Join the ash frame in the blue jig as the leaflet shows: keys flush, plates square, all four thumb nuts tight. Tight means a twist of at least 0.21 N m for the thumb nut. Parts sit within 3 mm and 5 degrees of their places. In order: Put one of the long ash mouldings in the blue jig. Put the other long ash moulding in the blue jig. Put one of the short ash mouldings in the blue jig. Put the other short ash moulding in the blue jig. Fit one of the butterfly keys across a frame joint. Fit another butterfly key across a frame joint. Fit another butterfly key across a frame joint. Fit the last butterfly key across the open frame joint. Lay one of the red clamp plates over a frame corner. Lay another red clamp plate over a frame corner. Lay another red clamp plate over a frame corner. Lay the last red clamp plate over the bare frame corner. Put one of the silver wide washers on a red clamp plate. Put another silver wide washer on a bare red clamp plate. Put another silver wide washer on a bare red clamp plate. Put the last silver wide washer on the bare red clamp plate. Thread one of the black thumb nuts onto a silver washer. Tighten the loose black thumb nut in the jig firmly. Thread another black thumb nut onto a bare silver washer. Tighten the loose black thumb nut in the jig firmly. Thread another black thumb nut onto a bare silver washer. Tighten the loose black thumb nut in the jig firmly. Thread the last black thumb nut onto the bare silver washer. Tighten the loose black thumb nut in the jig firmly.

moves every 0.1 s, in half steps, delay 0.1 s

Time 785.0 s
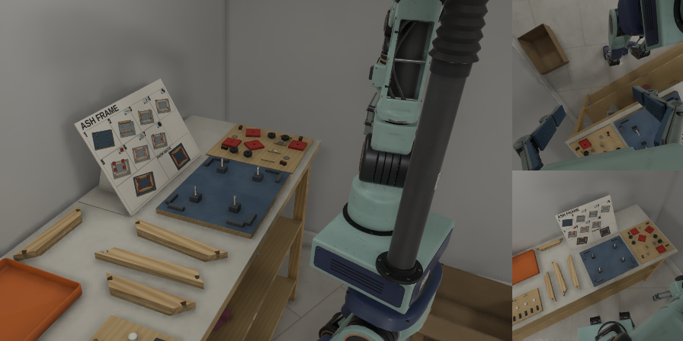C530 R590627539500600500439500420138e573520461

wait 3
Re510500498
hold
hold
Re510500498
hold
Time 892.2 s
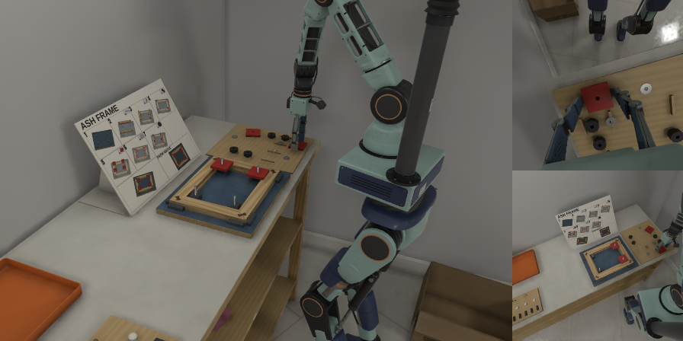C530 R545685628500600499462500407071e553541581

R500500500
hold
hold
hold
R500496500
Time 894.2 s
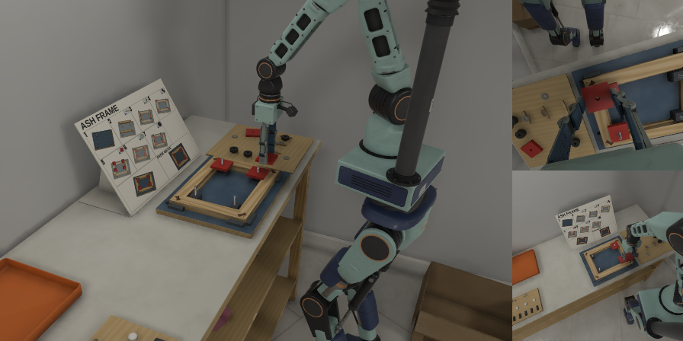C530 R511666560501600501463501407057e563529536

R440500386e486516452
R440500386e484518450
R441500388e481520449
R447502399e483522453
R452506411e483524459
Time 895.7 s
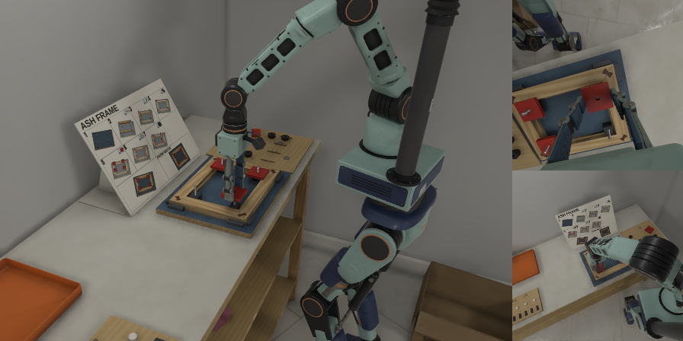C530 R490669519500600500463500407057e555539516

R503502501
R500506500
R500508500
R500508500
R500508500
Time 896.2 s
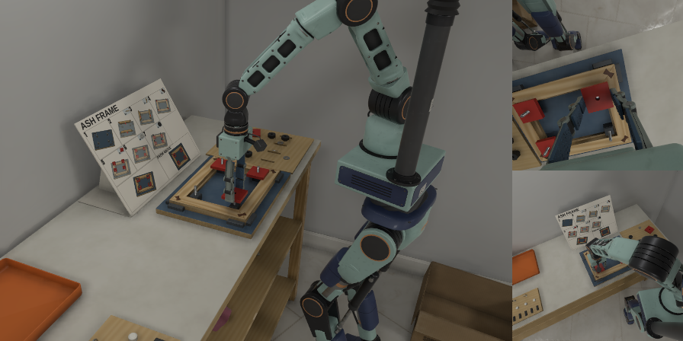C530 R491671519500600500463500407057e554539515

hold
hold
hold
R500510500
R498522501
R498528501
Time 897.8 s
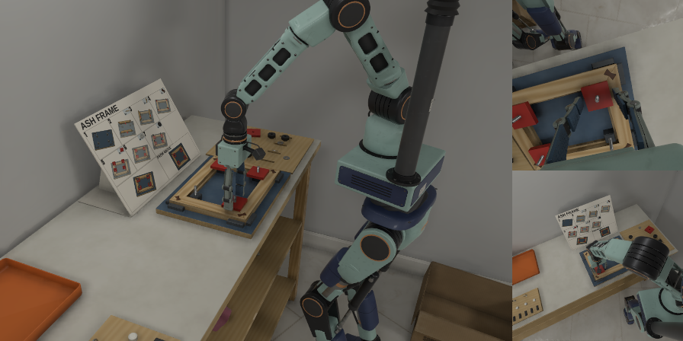C530 R490673519500600500463500407068e553539516

R510464582500494500500
R511480606500492500500
R513494609499492498500e495490545
R514500611499492498500e490494543
R513500609500492500500
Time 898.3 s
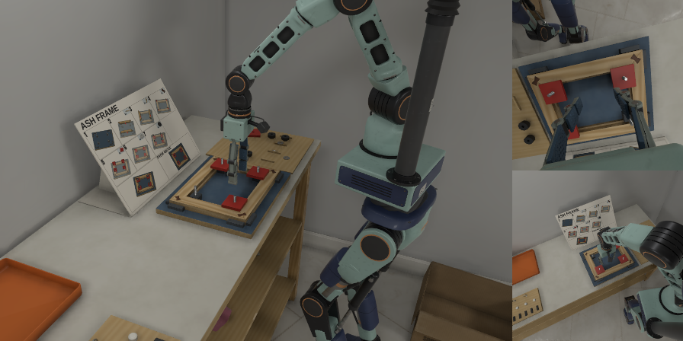C530 R493666544500600500469500405072e554535529

R513500609502492499500
R514500611502490499500
R513500609502490499500
R513500609502492499500
R513500609503492501500
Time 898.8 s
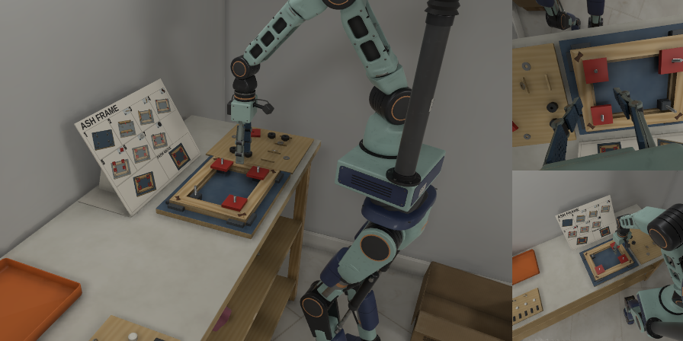C530 R496666574501600499478500402072e550535543

R512500612503492501500
R511500610500492500500e481516547
R512500608500492500500
R512500608502492499500
R515500609502492499500
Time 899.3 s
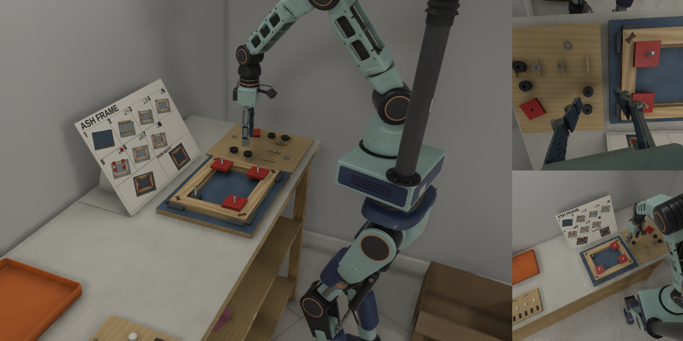C530 R499666604500600499486499401072e545540559

R515500609502492499500
R513500609503492501500
R512500612503492501500
R512502608500492500500
R511508595500492500500
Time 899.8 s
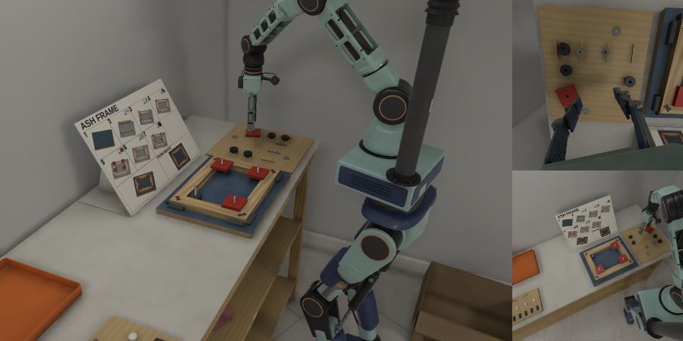C530 R502666635501600499494499400072e542548577

R510518582503494501500e489536548
R507528560503496501500
R503536540
R502542521503498501500
R501544508
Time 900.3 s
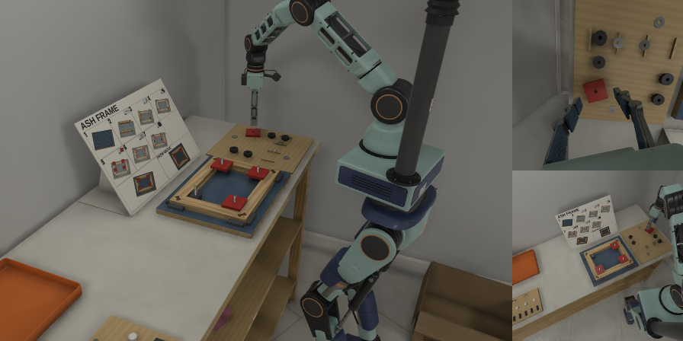C530 R503674652501600499498499400072e539557588

R498528501
hold
hold
hold
R500500500
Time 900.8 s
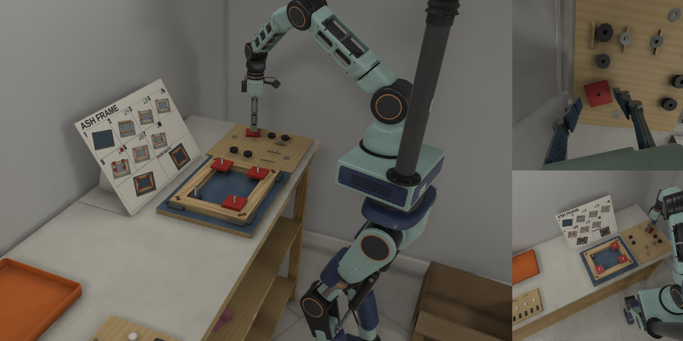C530 R503678653500600500499500400072e538559588

R499508498
R497518497498500501500
R496526500
R498530501
R499524498
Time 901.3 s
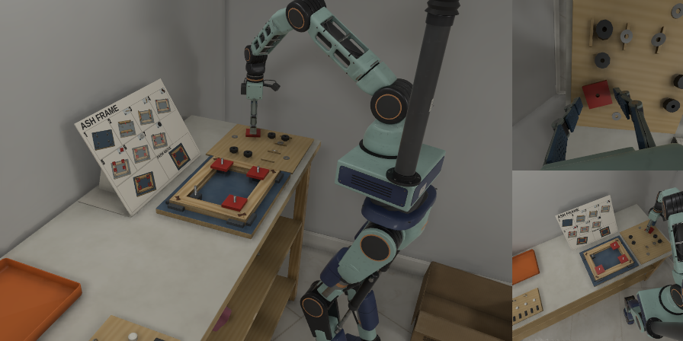C530 R503683653500600499499499400072e537562590

R499512498
hold
hold
R500500500500500500476
hold
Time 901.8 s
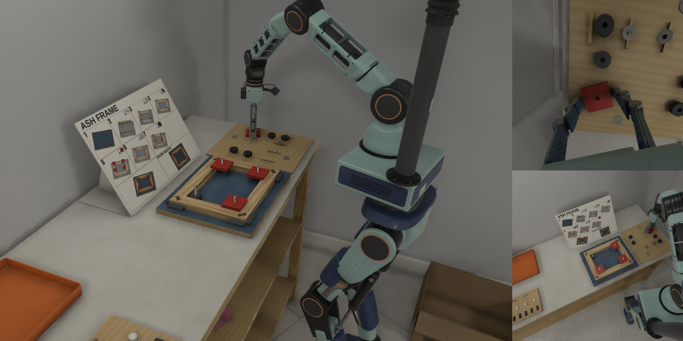C530 R503685652500600499499499400072e537562591

hold
hold
hold
hold
R500496500
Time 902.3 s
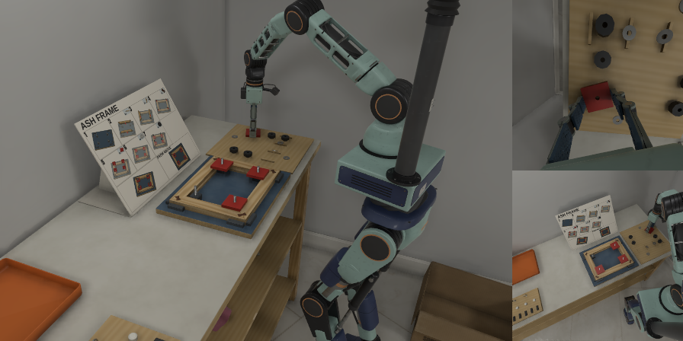C530 R503685652500600499499499400057e537562590

R500470500
R501442497
R496420484500502500500
R487420464500504500500e511454454
R477442434499506498500e501458439
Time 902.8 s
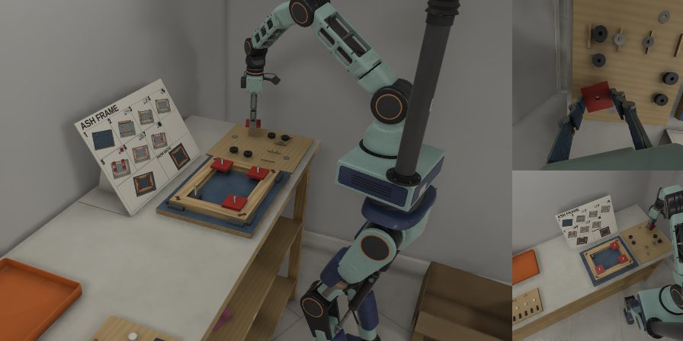C530 R502670649499600500498500400057e540553584

R466472408499508498500e497468434
R461492397499508498500e494474433
R461498397498508501500e494480438
R461500397498510501500e495482441
R461500397500510500500
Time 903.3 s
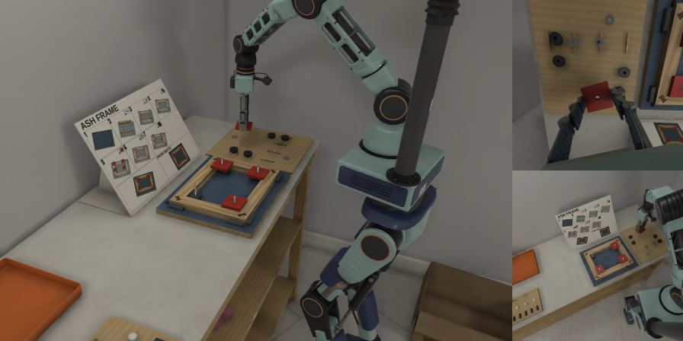C530 R492666621500600500489500401057e539546566

R461500395500508500500
R461500395497508499500
R461500397497508499500
R461500397498508501500
R461500395498508501500e497500441
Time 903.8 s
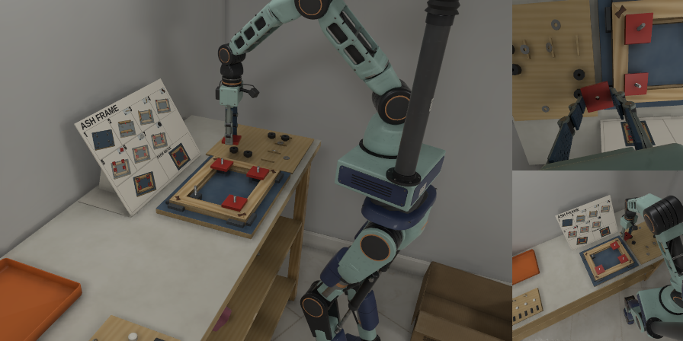C530 R482666592500600500481500402057e539543551

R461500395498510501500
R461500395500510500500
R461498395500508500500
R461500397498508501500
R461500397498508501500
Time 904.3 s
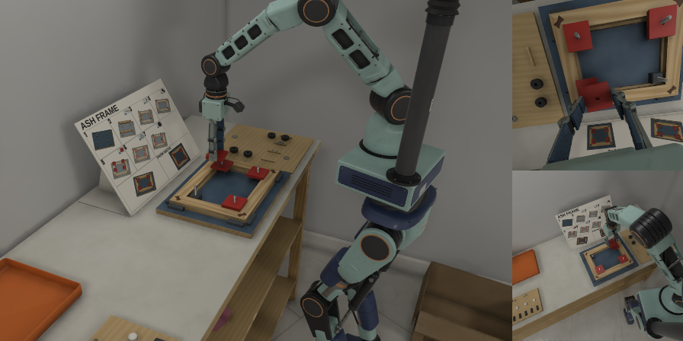C530 R472666563500600500472500404057e538545535

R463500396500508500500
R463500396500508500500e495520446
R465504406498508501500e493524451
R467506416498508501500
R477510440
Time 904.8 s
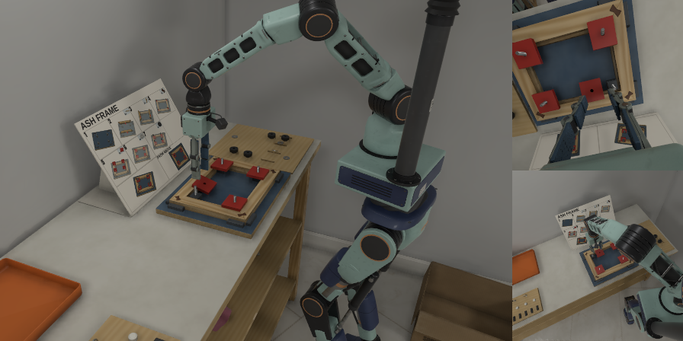C530 R463667536501600500465500406048e537551522

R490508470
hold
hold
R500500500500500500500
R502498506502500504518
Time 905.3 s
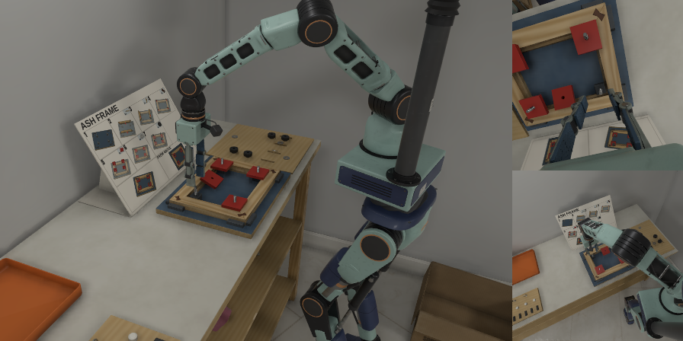C530 R461668532500600499464500407048e536552520

R512494519504500509500
R523492534507500517500
R530494546509500522500
R533498553513502525500
R534504555513502527500
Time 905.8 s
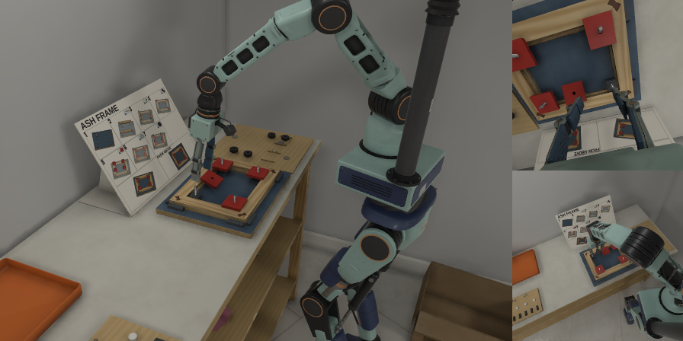C530 R467666542483598507464500407066e546542522

R533510549511500526500
R528518542508500520500
R520528533509502516500
R510534520506502508500
R506530510502500504500
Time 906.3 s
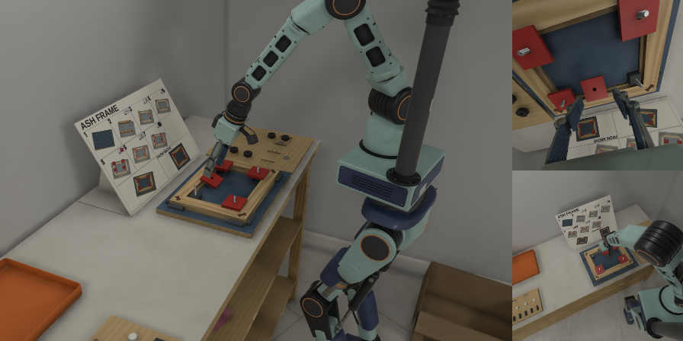C530 R474672552466593514463501407066e550538526

R502516506501500502500
hold
hold
hold
R502512499500500500504
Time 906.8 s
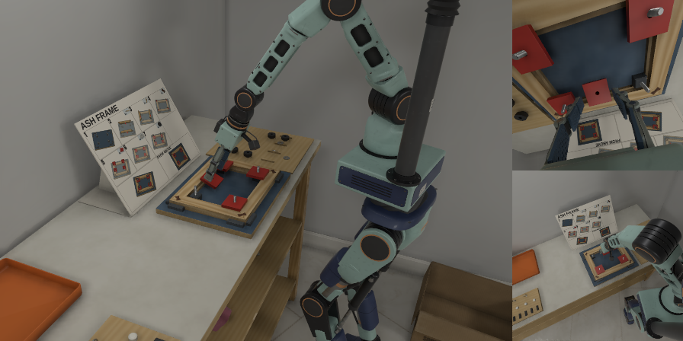C530 R474674553465593514463501407066e549539527

R506526498
R506532498
R502528499
R500516500
R498506501
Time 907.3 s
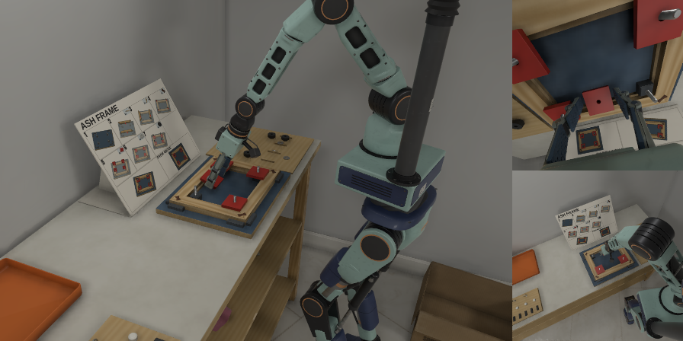C530 R475681553465593515463501407070e544541528

hold
hold
R500500500500500500478
hold
hold
hold
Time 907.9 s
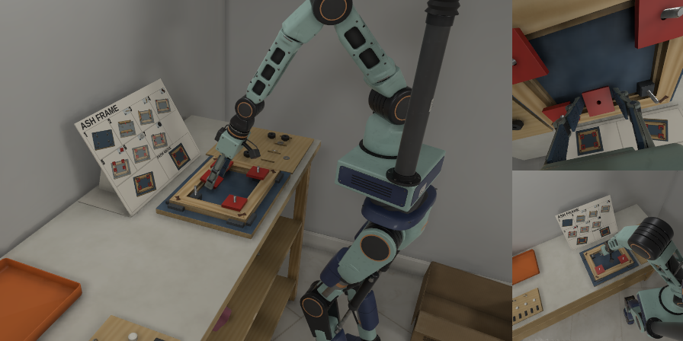C530 R475681553465593515463501407058e544542528

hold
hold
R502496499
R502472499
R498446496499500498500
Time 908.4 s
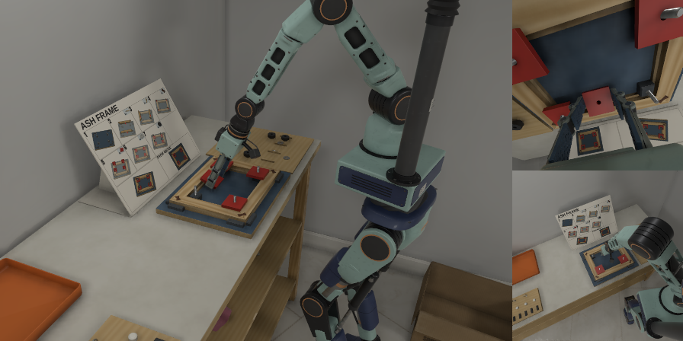C530 R475680553465593514463501407057e546540528

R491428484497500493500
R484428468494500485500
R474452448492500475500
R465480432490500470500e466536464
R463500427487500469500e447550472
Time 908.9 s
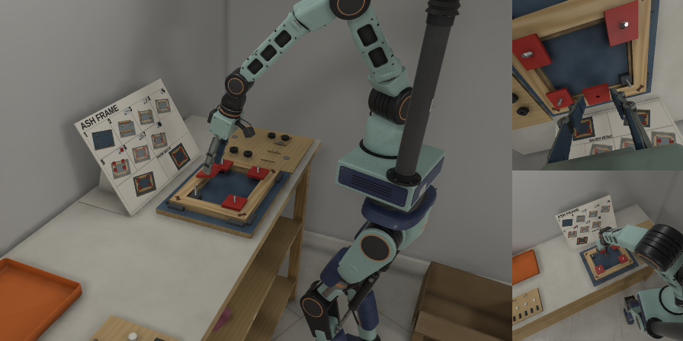C530 R471664544478597509463501407054e550540520

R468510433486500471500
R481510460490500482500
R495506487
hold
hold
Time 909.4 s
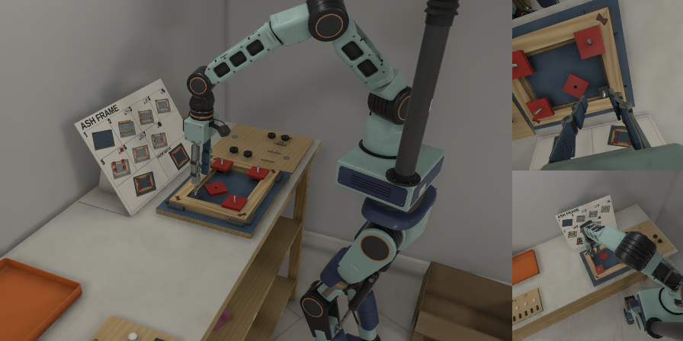C530 R466666532496600502463501407048e542548518

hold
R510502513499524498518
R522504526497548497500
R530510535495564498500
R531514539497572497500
